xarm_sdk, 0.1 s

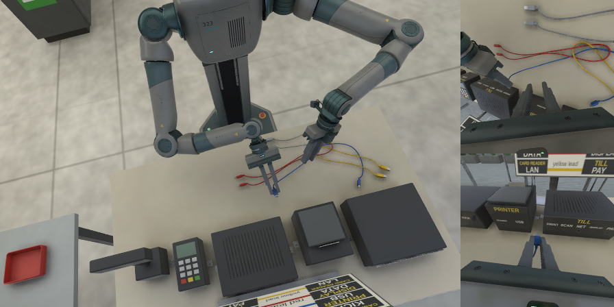R 664 42 947, 81 11 -57, 4 -99 -14, 16. L 591 193 1006, 28 -33 -90, -23 89 -39, 26. Base. Camera 952 -88 2010, -42 0 -91, 22 97 -10
right.set_servo_cartesian([663.7, 41.9, 947.1, -166.7, -53.8, -8.5])
right.set_gripper_position(107)
left.set_servo_cartesian([591.1, 193.1, 1005.7, -156.5, 10.0, -161.2])
left.set_gripper_position(176)
base.move(0.0, 0.0, 0.0)

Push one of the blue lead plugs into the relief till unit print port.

right.set_servo_cartesian([690.3, 37.9, 929.9, -180.4, -55.2, -0.1])
right.set_gripper_position(0)
left.set_servo_cartesian([574.4, 251.2, 1011.3, -173.4, 11.0, -162.6])
